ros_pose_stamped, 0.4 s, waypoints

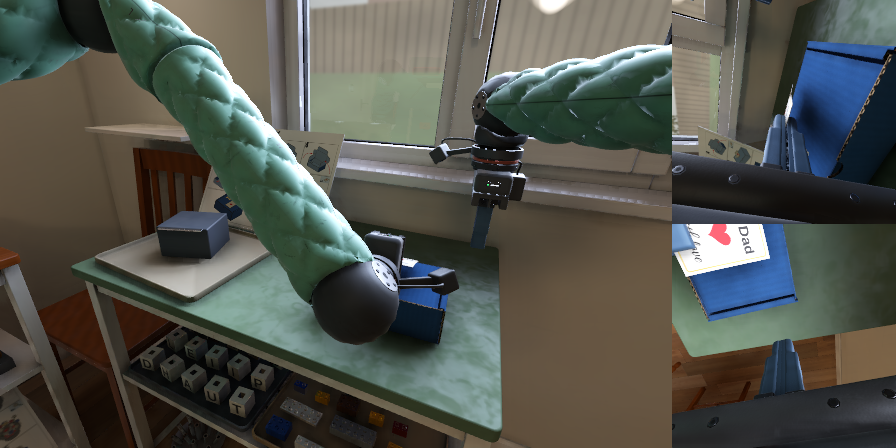R 842 -355 903, 0 0 -100, 99 16 0, 0. L 751 -246 869, 95 15 -28, -27 -4 -96, 0. Base. Camera 306 -401 1121, 80 48 -37, 52 -85 2
right_pose: {position: {x: 0.8419, y: -0.3553, z: 0.9027}, orientation: {x: -0.649, y: -0.761, z: 0.002, w: 0.001}}
right_gripper: {position: 0.0000}
left_pose: {position: {x: 0.7512, y: -0.2462, z: 0.8692}, orientation: {x: -0.607, y: 0.518, z: -0.391, w: 0.457}}
left_gripper: {position: 0.0003}
base: {forward: 0.0000, left: 0.0000, turn_left: 0.000}

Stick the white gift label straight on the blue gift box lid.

right_pose: {position: {x: 0.8275, y: -0.2891, z: 0.8945}, orientation: {x: -0.649, y: -0.761, z: 0.002, w: 0.002}}
left_pose: {position: {x: 0.7491, y: -0.2456, z: 0.8463}, orientation: {x: -0.608, y: 0.519, z: -0.391, w: 0.456}}
left_gripper: {position: 0.0000}
base: {forward: 0.0000, left: -0.0001, turn_left: 0.000}
